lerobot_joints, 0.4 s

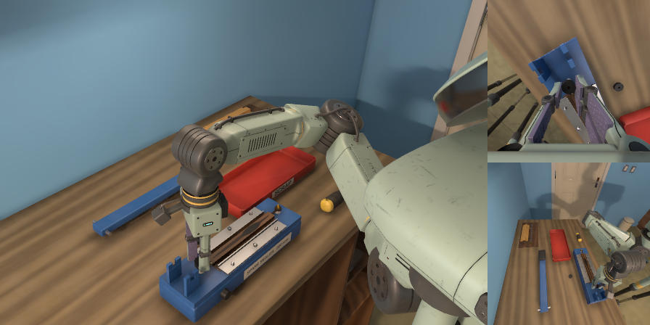R joints 23 100 -68 124 111 -102 -155, 509 236 99, 0 0 -100, 98 -19 0, 23. Torso joints 605. Base. Camera -90 548 793, 68 -45 -57, -53 -85 4
{"j1.pos": 23.4, "j2.pos": 100.0, "j3.pos": -68.5, "j4.pos": 123.6, "j5.pos": 110.5, "j6.pos": -102.1, "j7.pos": -154.8, "grip.pos": 19, "t1.pos": 605.4, "forward.pos": 0.0, "left.pos": 0.0, "turn_left.pos": 0.0}

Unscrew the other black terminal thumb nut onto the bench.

{"j1.pos": 23.4, "j2.pos": 99.8, "j3.pos": -67.7, "j4.pos": 123.4, "j5.pos": 110.7, "j6.pos": -102.3, "j7.pos": -156.1, "grip.pos": 16, "t1.pos": 605.6, "forward.pos": -0.1, "left.pos": -0.2, "turn_left.pos": 0.0}
